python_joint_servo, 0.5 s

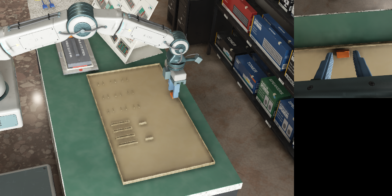R joints 11 66 5 49 -5 65 -7, 749 -112 31, 1 0 -100, 1 -100 0, 38. Torso joints 550. Base. Camera 219 -1300 1105, 25 71 -65, 95 -30 4
arm.servo_j([0.196, 1.154, 0.088, 0.856, -0.089, 1.126, -0.129])
arm.gripper.move(0.038)
torso.move(0.550)
base.move(0.000, 0.000, 0.000)

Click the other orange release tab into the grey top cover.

arm.servo_j([0.194, 1.169, 0.087, 0.856, -0.090, 1.112, -0.128])
